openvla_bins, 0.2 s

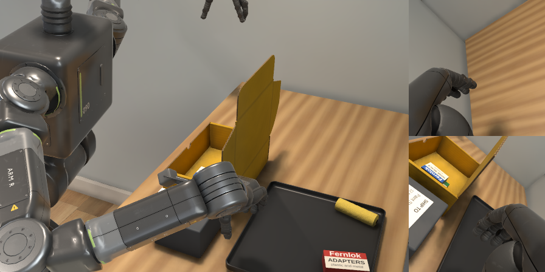R 58 161 970, 4 75 66, 38 -62 68, 56, tips 15 11 124, 21 83 126, 4 82 126, -13 82 121, -28 84 109. L 56 -356 1488, -1 86 51, -98 -11 18, 96, tips 15 12 123, 21 -106 124, 4 -106 125, -13 -107 122, -28 -104 102. Base. Camera 753, 1 -86 -51

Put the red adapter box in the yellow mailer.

164 132 127 117 129 110 150 128 128 128 128 128 128 128 128 128 128 128 128 128 128 128 128 128 128 128 128 128 255 128 128 128 128 128 128 128 128 128 128 128 128 128 128 128 128 128 128
